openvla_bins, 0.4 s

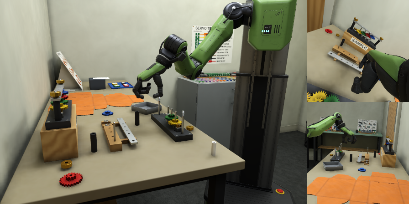R -18 -9 830, -1 97 24, -97 5 -22, 19, tips 17 23 106, 17 70 108, 7 44 75, -10 40 66. Base. Camera 312, 0 -97 -24

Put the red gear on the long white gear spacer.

128 128 128 128 128 128 50 128 128 128 128 128 128 128 128 128 128 128 128 179 128 127
